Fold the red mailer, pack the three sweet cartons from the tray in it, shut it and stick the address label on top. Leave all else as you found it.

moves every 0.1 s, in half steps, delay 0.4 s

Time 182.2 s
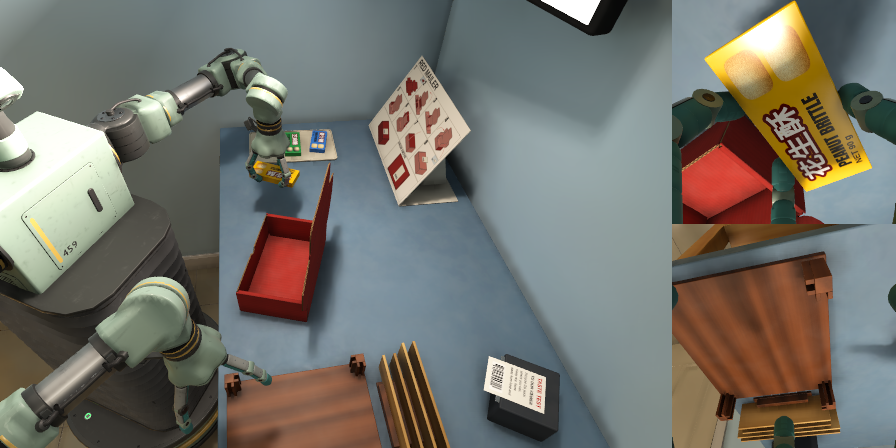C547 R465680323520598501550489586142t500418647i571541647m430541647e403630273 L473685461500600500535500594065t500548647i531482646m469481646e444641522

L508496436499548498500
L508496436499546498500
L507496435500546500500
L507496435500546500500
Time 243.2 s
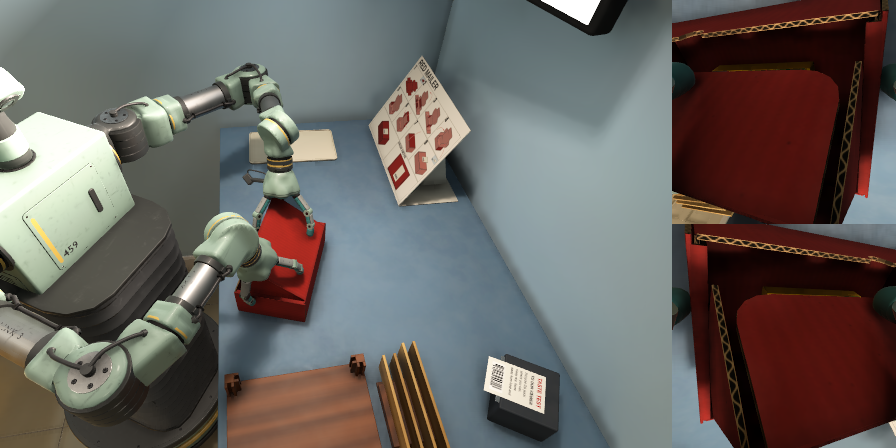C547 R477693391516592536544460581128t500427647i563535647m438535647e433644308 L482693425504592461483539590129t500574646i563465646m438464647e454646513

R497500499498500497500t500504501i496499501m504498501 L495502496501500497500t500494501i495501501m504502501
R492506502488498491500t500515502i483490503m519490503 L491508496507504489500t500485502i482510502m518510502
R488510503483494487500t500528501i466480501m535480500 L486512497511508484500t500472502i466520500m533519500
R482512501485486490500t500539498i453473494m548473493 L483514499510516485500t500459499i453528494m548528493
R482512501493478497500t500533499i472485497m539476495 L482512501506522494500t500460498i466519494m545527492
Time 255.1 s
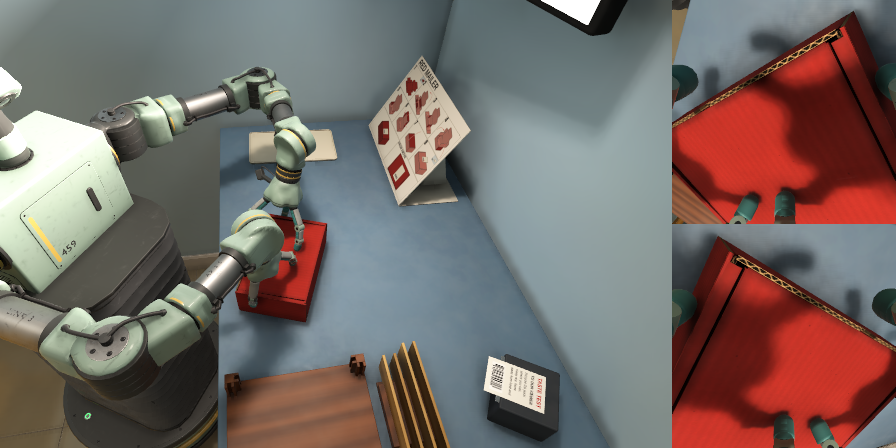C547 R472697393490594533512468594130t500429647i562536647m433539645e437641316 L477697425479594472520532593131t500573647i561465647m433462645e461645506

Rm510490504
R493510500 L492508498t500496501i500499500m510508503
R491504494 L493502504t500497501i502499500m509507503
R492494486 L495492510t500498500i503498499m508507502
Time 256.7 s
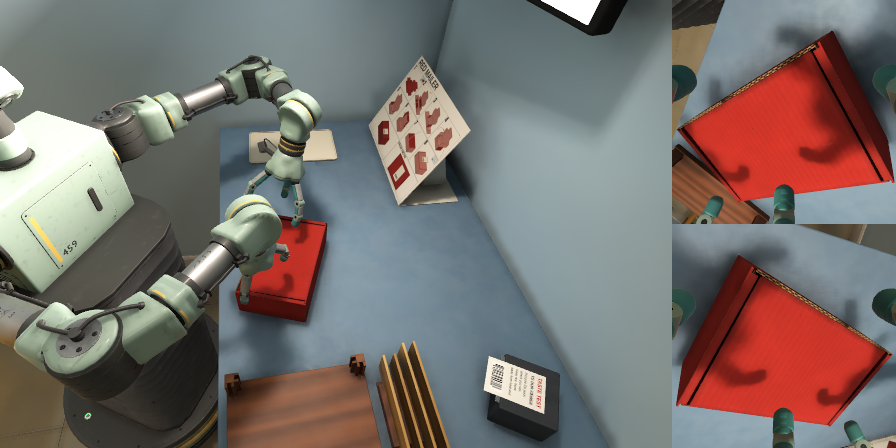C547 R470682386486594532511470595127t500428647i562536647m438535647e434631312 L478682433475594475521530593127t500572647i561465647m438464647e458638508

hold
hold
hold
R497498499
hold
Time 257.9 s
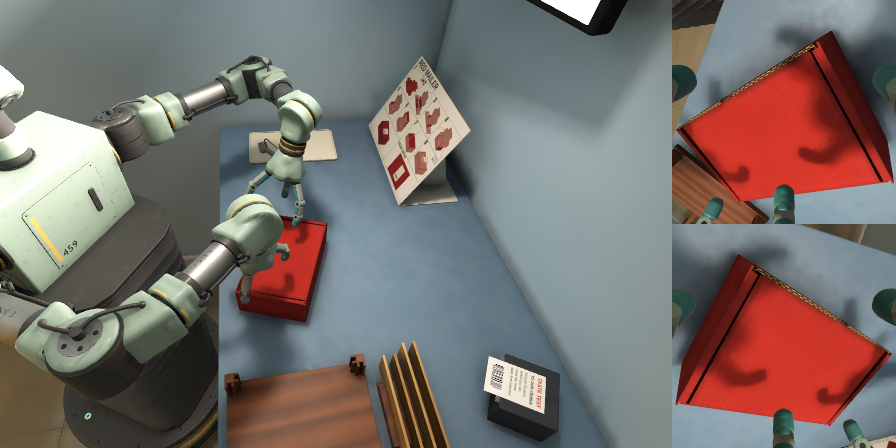C547 R470682386485594531511470595127t500428647i562536647m438535647e435630312 L478682433475594475520530593127t500572647i561465647m438464647e458638508

B505487562
B505486569
B505485575
B506484579
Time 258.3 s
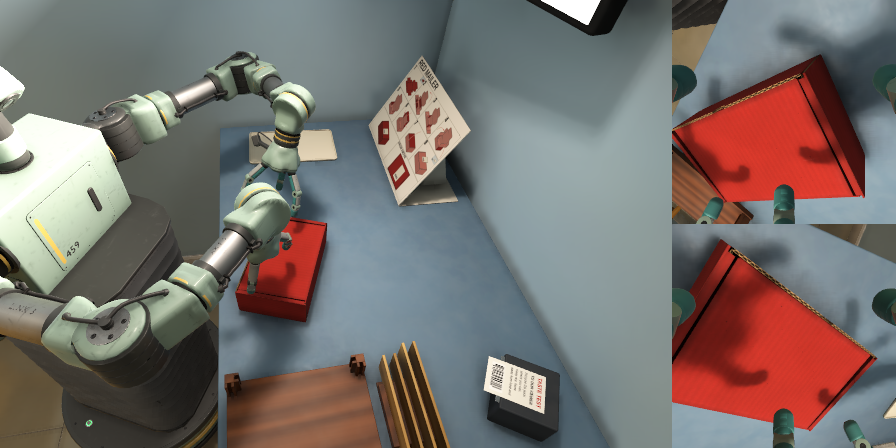C547 R471682395482594530500470595127t500428647i562536647m438535647e446631319 L473682443478594472509530595127t500572647i561465647m438464647e443638516

B506483582
B506483584
B506483584
B506483583
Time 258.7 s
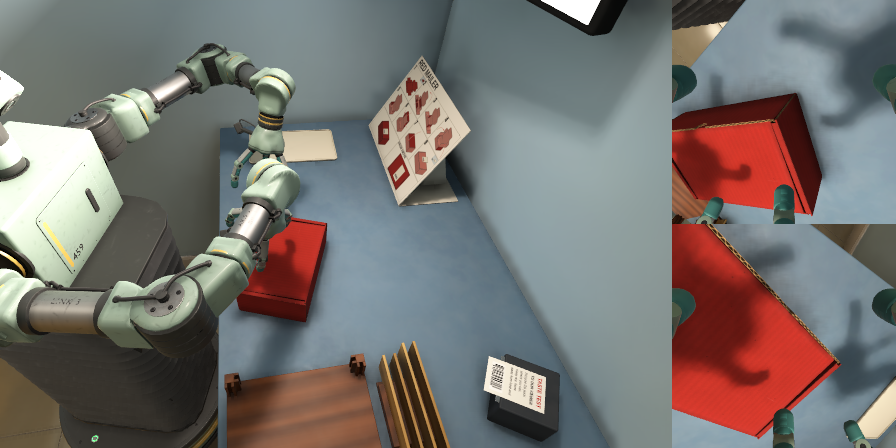C547 R470682409477594526483470594127t500428647i562536647m438535647e458631328 L464682456483594469493530595127t500572647i561465647m438464647e424638523

L499498498502500499500 B506483581
B506484577
B505485572
B505487565
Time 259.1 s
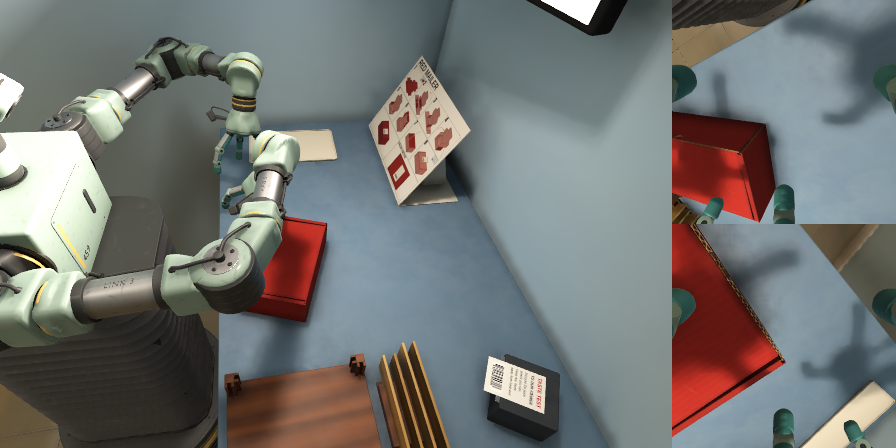C547 R465682428471594520461470587127t500428647i562536647m438535647e472631346 L448682472491594466470530591127t500572647i561465647m438464647e393638527

B504488558
B503490549
B502492540
B502494529
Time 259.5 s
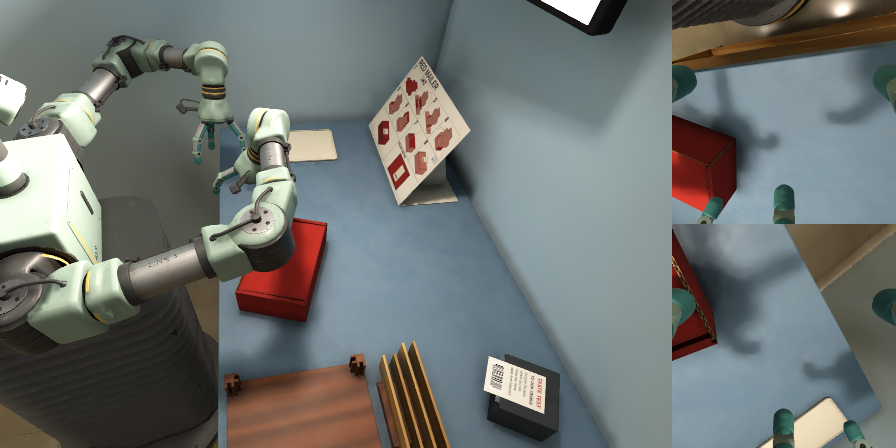C547 R456682445467594512441470575127t500428647i562536647m438535647e483631370 L429682484500594465449530581127t500572647i561465647m438464647e359638522

B502496519
B501498509
hold
hold
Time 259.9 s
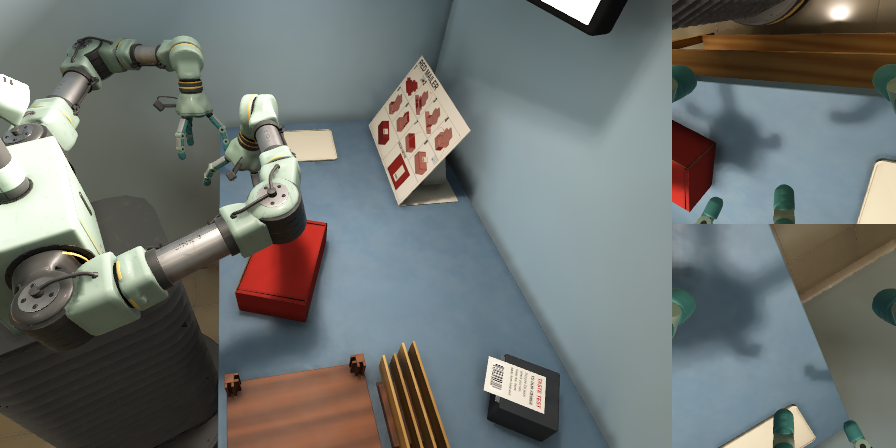C547 R449682453466594507431470566127t500428647i562536647m438535647e486630381 L417682488505594466439530573127t500572647i561465647m438464647e344638518

hold
R534498468496496493500t500505500i497499500m502499500 L524498478501514495500t500496500i498501500m502501500
R570500441492494486500t500513500i490494500m509495500 L553498461503528489500t500488500i491505500m509505500
R600500418489492481500i490494500m510495500 L576500444505540485500i490505500
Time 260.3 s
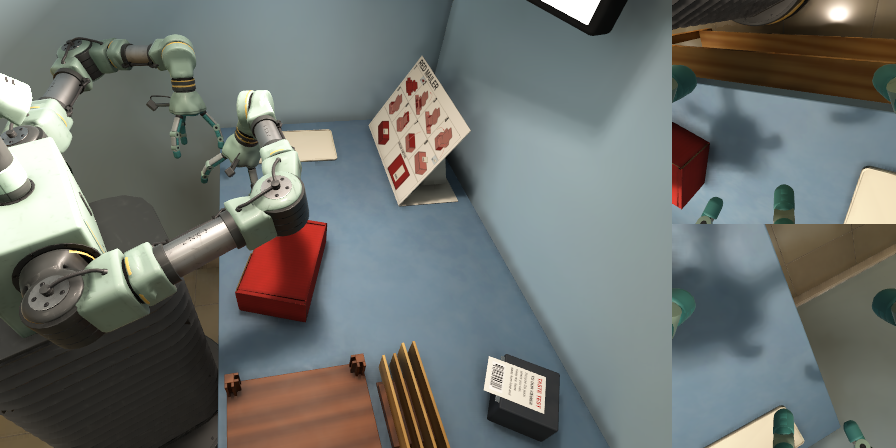C547 R448682455466594507430470565127t500428647i562536647m438535647e487630383 L415682489506594466437530571127t500572647i561465647m438464647e342638517

R606500412488492479500t500508500i490494500m510495500 L581500441505544485500t500491499i490505499m509505499
R605498411486490478500t500504500i490494500m510495500 L580500442505544485500i491506500m509505500
R601498413486490478500t500503500i490494500m510494500 L578500443504542484500t500496500i490506500m510505500
R601498413488490477500t500505500i490494500m510494500 L576500444503542482500t500495500i489506500m510506500
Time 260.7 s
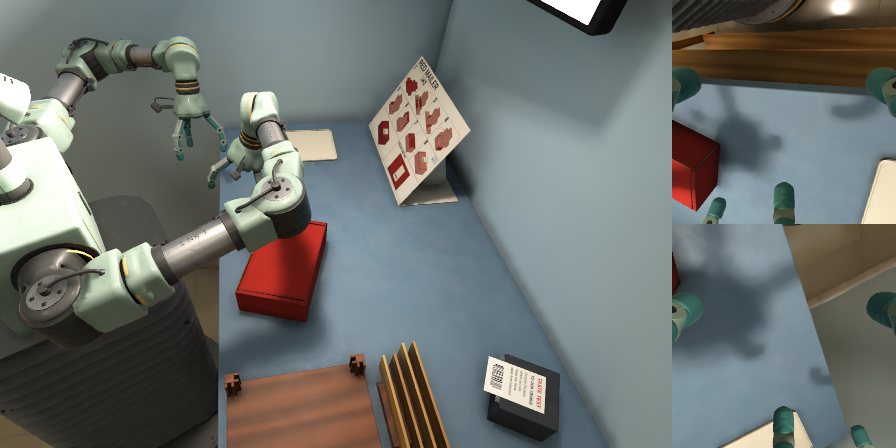C547 R455682449470595503427475564113t500437647i556533647m443533647e488629379 L420682485506594466445532577115t500565647i557467647m443467647e346638517

R601500413488492477500t500507500i490494500m510494500 L578500443501542483500t500493500i490506500m510506500
R603500412488492477500t500508500i490494500m510494500 L578500443500544484500t500492500i490506500m510506500
R603500412488490477500t500508500i490494500m510494500 L580500442500544484500t500492500i490506500m510506500
R603500412489490478500t500510500i489494500m511494500 L581500444499542482500t500491500i490506500m511506500
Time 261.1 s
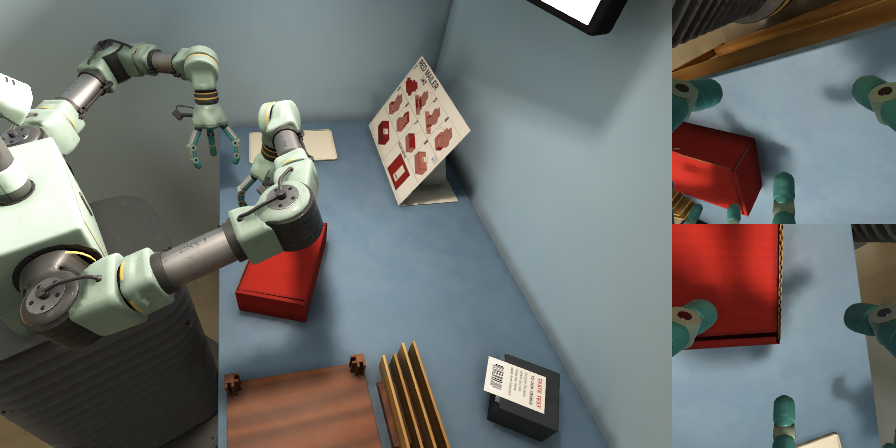C547 R475683432484598494421491560088t500444647i543525647m456526647e493621365 L435683474506594467473533590090t500557647i543475647m455474647e366637516

R601500413489490478500t500512500i495497500m509495500 L579500445497542483500t500488500i489506500m511506500
R601500413488492477500t500512500i495497500m505497500 L579500445495542484500t500488500i489506500m511506500
R601500413490490476500t500512500m503498500 L579500445495542484500t500488500i489506500m511506500
R602500414490490476500t500508498i487493496m512493496 L579500445492542484500t500488500i489506500m511507500
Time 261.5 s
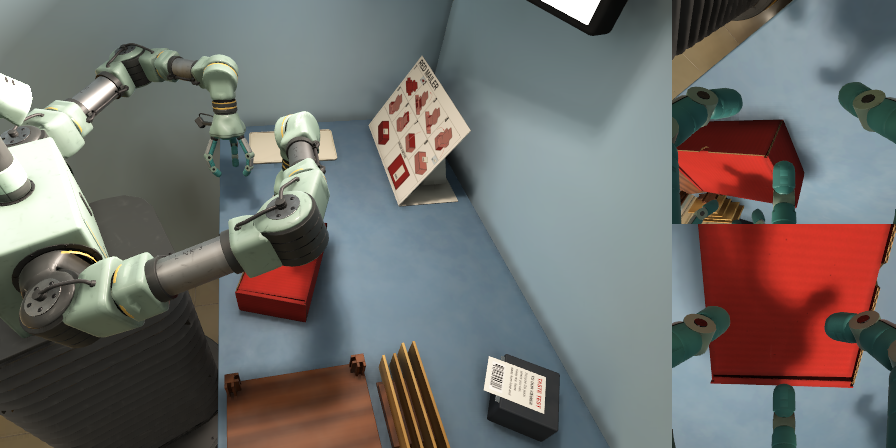C547 R493683417498599487417506556064t500454647i531518647m468519647e494616354 L449683465506593465501535594065t500547647i532482647m467481647e381638512

R601502413490490476500t500503500i499499500m501499500 L576500444492542484500t500488500i495503500m505503500
R601500413490492476500t500502500 L576500444492544484500t500488500i495503500m505503500
R601500413492492475500 L577500446493544485500t500496500i498502499m503502499
R602500414493492476500t500501500 L577500446492542486500t500493497i486508494m514508494
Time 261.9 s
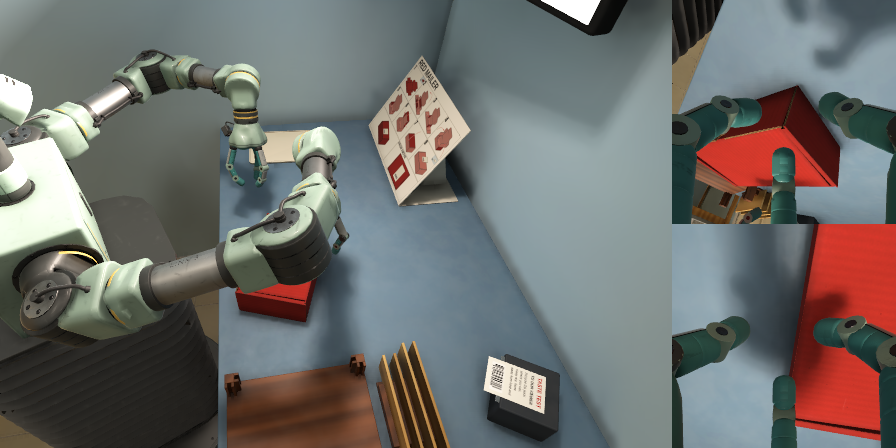C547 R511683401511597481416520551044t500468647i525514646m475515646e495614344 L463683455505592460527537589036t500532647i519489647m479488647e395638505

R602500414493490476500i501501500 L577500446490542487500t500496500i499501500m502501500
R601502413493490476500 L577502446488542488500t500493498i493504497m507504497
R600500414492490475500 L578502448487542489500t500486494i486508491m515508491
R597500417492492475500 L577500449487542489500t500501500i502499500m499499500
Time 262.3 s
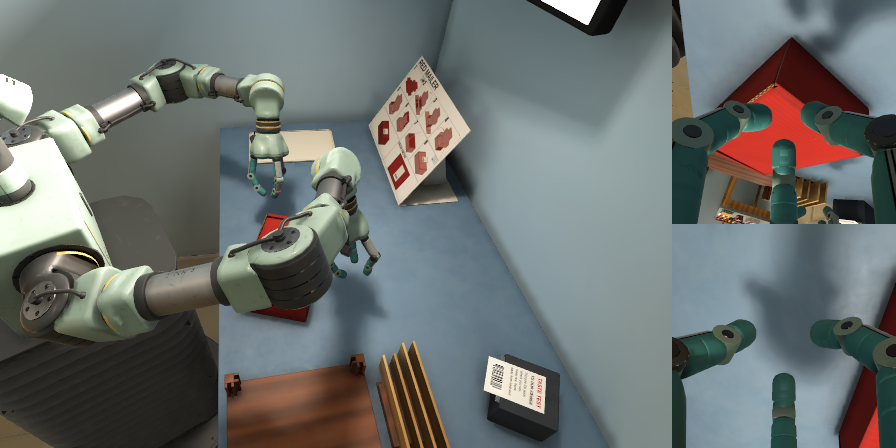C547 R527684388524594477417532546043t500470647i526514647m474515647e495613336 L474684447502590456549538578023t500522647i515491646m484491647e405639498

R594500420493492476500 L571500452488540488500t500503503i508495504m492496504
R594504420493492476500 L550498463492530491500
R596510418494492475500 L525498480496516493500
R597520417494490475500
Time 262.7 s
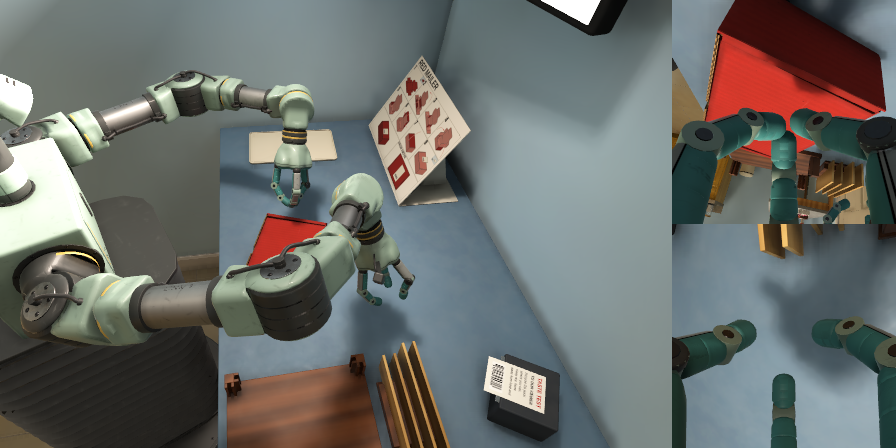C547 R545685373538589475420545539044t500470647i526515647m474515647e495614326 L488684437495586449569540561000t500511643i506498642m494497642e420639485

R596528418494490475500
R594536420494490475500e506550471
R592538421494490475500
R569530440497494480500
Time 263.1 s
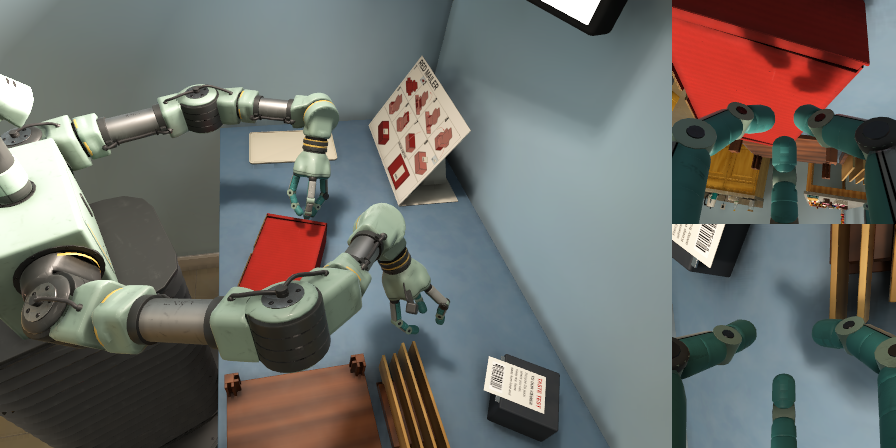C547 R565687357552581473426559533044t500470647i526515647m474515647e495620316 L497684431490584447580539546017t500517647i514492647m485492647e431638467

R536514467497496488500
hold
R498494501
hold
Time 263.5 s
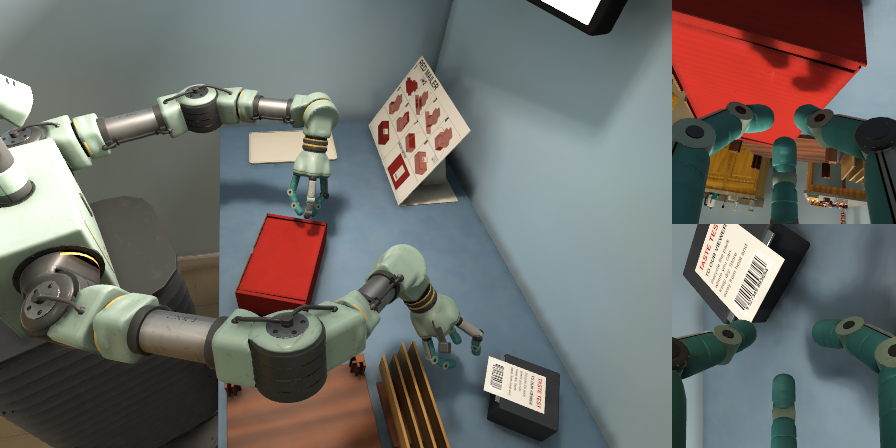C547 R581693343564572474433569527044t500470647i526515647m474515647e496628310 L497684431491584447580538547017t500517647i514492647m485492647e431638467

hold
hold
L493498500
R496496505 L491498501
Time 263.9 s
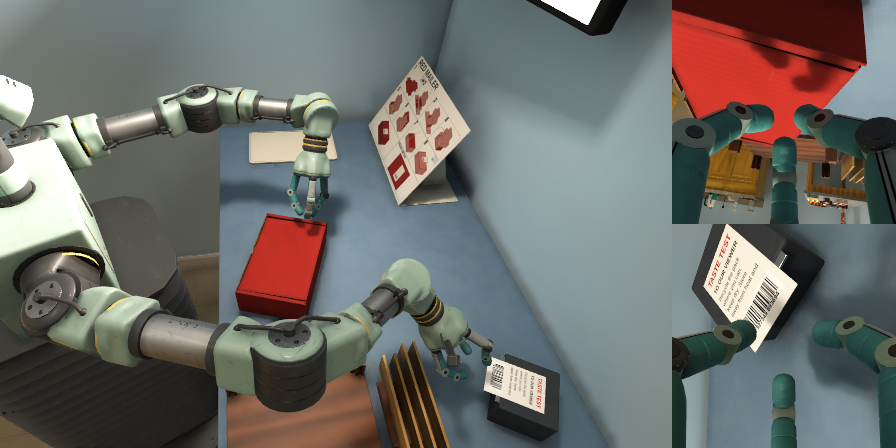C547 R583693342566571474434571526044t500470647i526515647m474515647e496629310 L497684431491584447580538547017t500517647i514492647m485492647e431638468

R494496506 L489496502
hold
hold
hold
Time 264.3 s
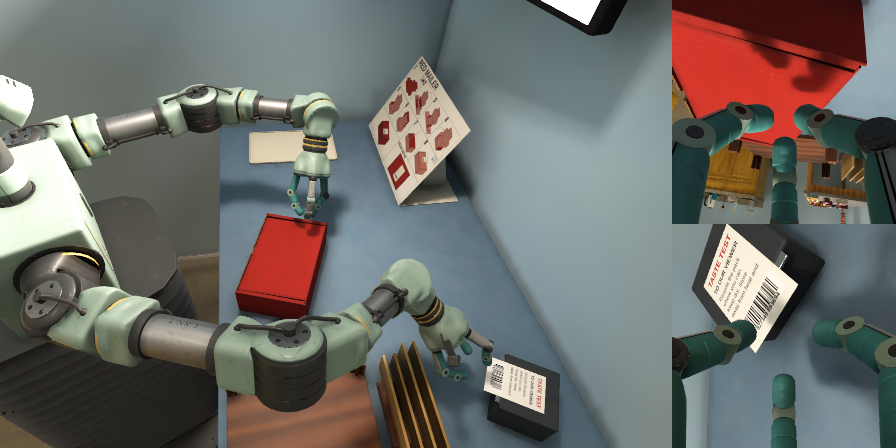C547 R583694342566571474434571526044t500470647i526515647m474515647e496629310 L497684431491584447580538547017t500517647i514492647m485492647e431638468

hold
R510512494
R523526488
R535532484
R539526483
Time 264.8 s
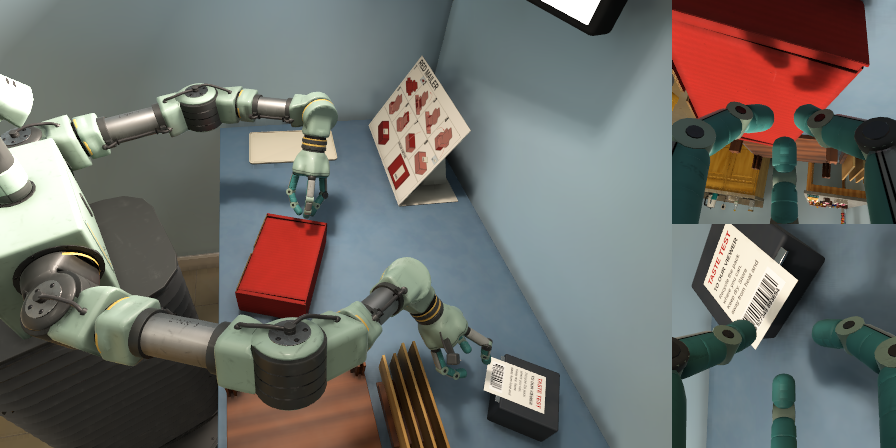C547 R583694343566571474434571526044t500470647i526515647m474515647e496629310 L496684432491584447580538547017t500517647i514492647m485492647e431638469

R541512482
R539504483
R526496489
hold
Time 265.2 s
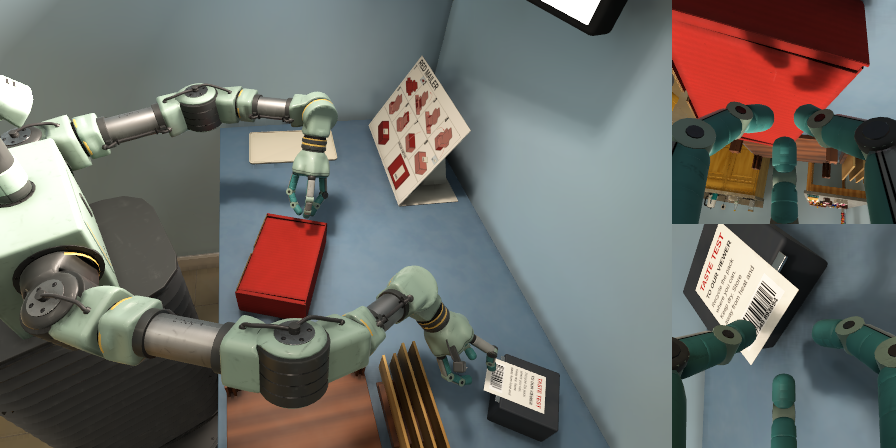C547 R588699340566571474434571526044t500470647i526515647m474515647e497633313 L496684432491584447580538547017t500517647i514492647m485492647e431638469

R499496498
Rt500504500i496498500m504498500
R496496498t500503499i496498499m504498499
Rt500506498i492495497m509495497
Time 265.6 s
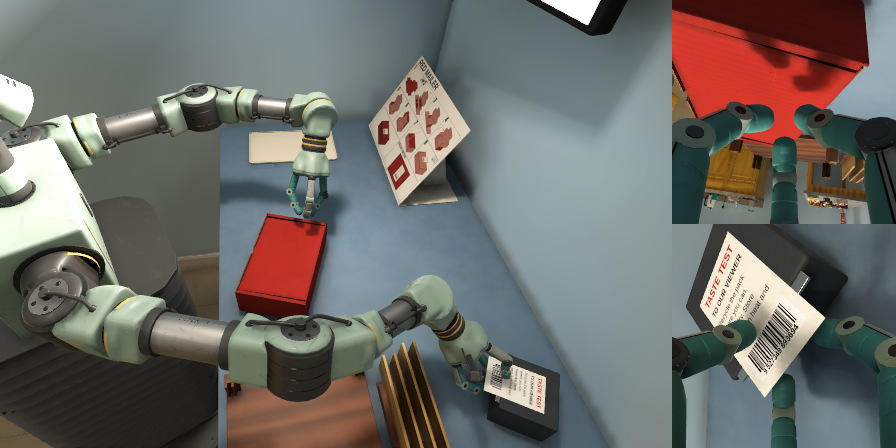C547 R594700338566571474434571526044t500470647i526515647m474515647e498636315 L496684432491584447580538547017t500517647i514492647m485492647e431638469

Rt500501500i499499500m502499500
Rt500504499i495497498m505497498
Rt500499501i502501501m497502501
Rt500502500i497499500m503498499
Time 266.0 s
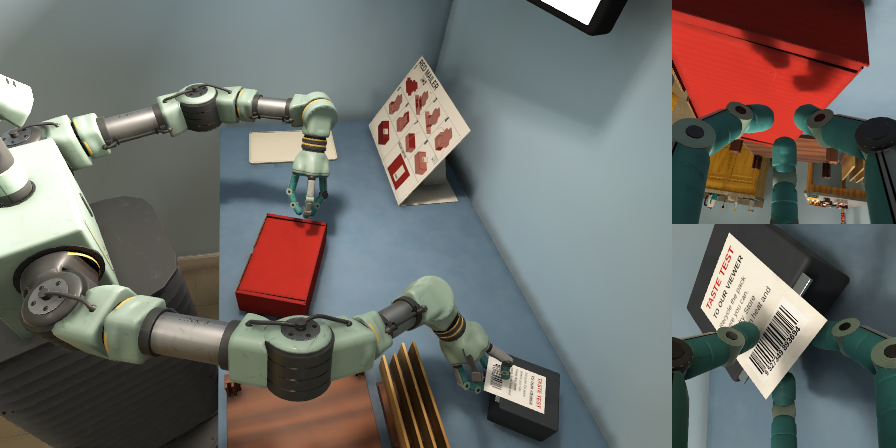C547 R594700338566571474434571526035t500474646i522513646m478512646e498636315 L496684432491584447580538547017t500517647i514492647m485492647e431638469

Rt500501501i500500502m500500501
R496494500t500501500i499500500m502499500
Rt500505498i494496497m507496497
Rt500501500i499499500m501500500
Rt500504499i495497498m504498498
Rt500499501i502502502m496502502
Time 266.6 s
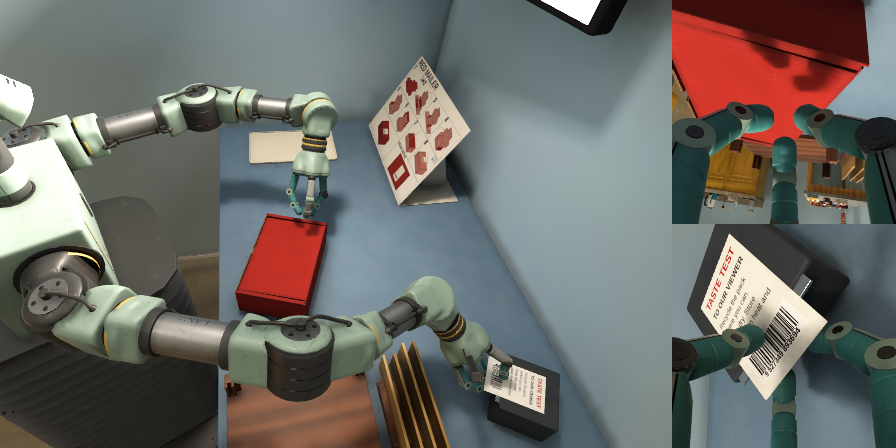C547 R594700338566571474434571526029t500476646i520511646m481511646e498636315 L496684432491584447580538547017t500517647i514492647m485492647e431638469

Rt500501500i498499500m501499500
Rt500500501i501501502m499501502
R497494499i499500500m500500501
R497492499t500504499i495497498m505497498
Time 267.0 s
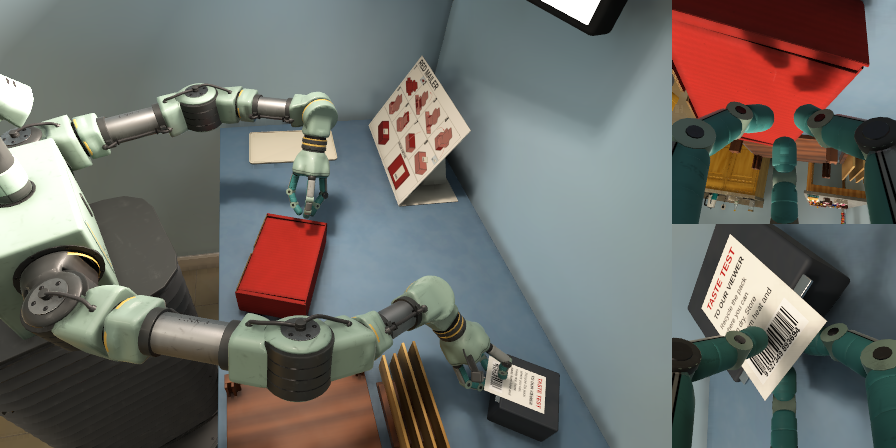C547 R594699338566571474434571526022t500479645i516509645m485509644e498636315 L496684432491584447580538547017t500517647i514492647m485492647e431638469

R498490501t500504501i497498501m503498501
Rt500507501
R497490502t500503501i499499502m501499502
R497488499t500505500i496498500m504498500
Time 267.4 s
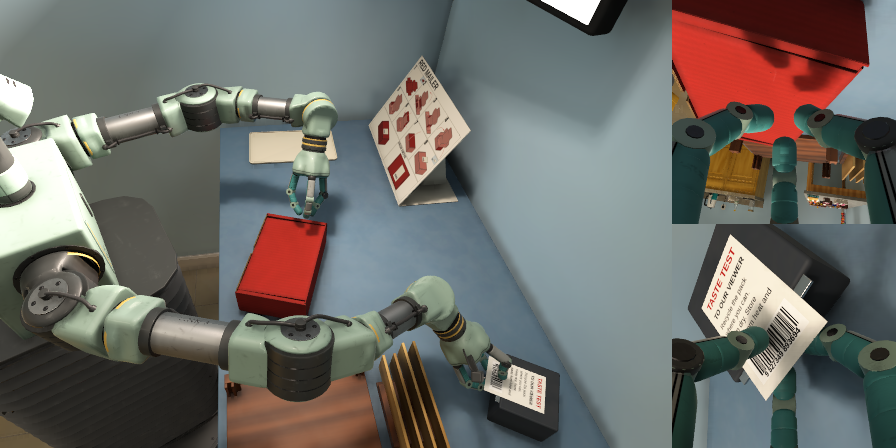C547 R594699338566571474434571526023t500480646i516510646m483510646e498636315 L496684432491584447580538547017t500517647i514492647m485492647e431638469

R497486499t500505500i495497500m505497500
R496488498t500505500i495497500m505497500
R496488500t500505500i495497500m505497500
R496490500t500500499i495497499m505497499
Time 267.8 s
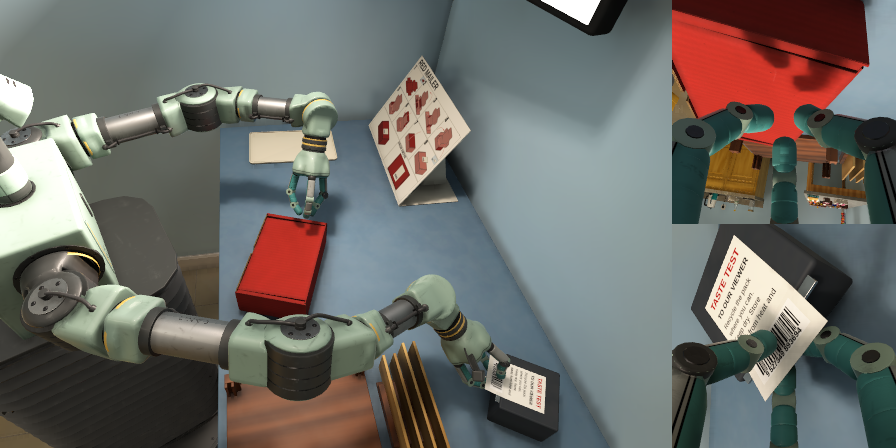C547 R594698338566571474434571526014t500486647i513508647m487508647e498636315 L496684432491584447580538547017t500517647i514492647m485492647e431638469

Rt500502499
R497490499t500506497i494496496m507496496
R501478497t500511495i489494493m510494493
R505460497t500513493i486492490m513492490
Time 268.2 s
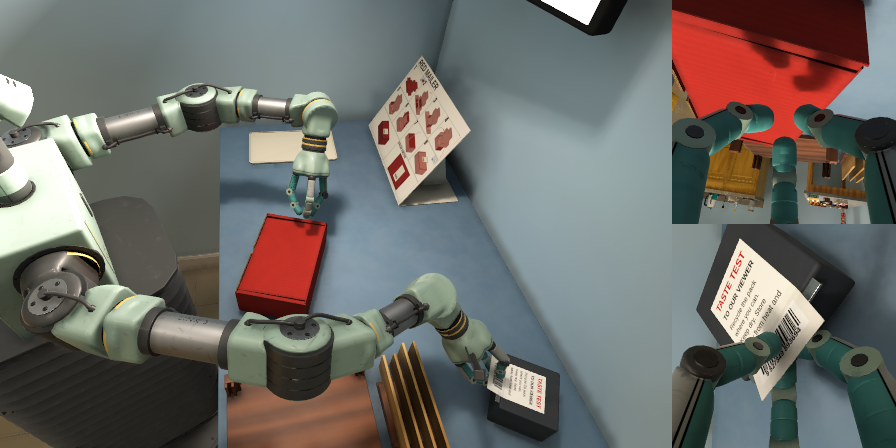C547 R594697338566571474434571526004t500489648i508505647m491505648e498635315 L496684432491584447580538547017t500517647i514492647m485492647e431638469

R509446495m513493491
R511440495
R516436492i488493492
R521428492
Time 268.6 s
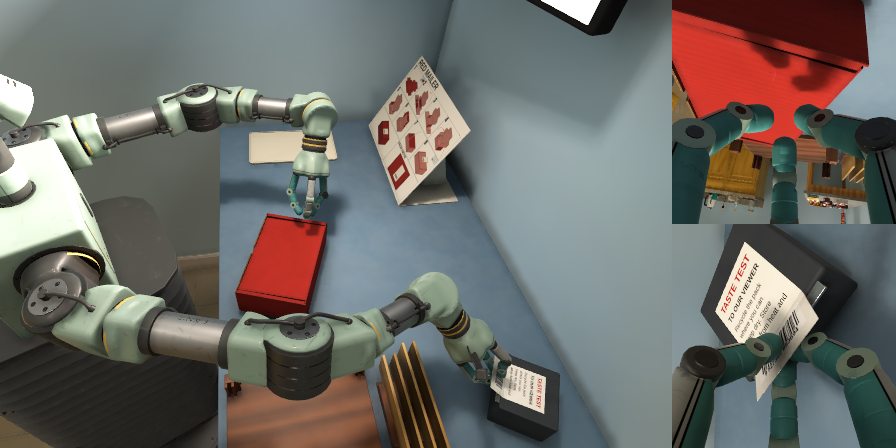C547 R595694337566571474434571526000t500491647i506503646m494503646e498634315 L496684432491584447580538547017t500517647i514492647m485492647e431638469

R520422490
R515414493
R507404496
R501402497
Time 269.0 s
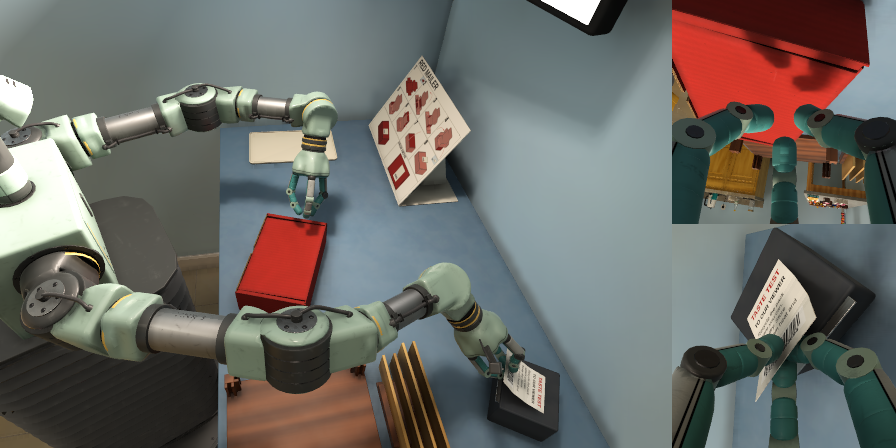C547 R598684336566571474434571526000t500491646i506503646m494503645e498630317 L496684432491584447580538547017t500517647i514492647m485492647e431638469

R496426500
hold
hold
hold
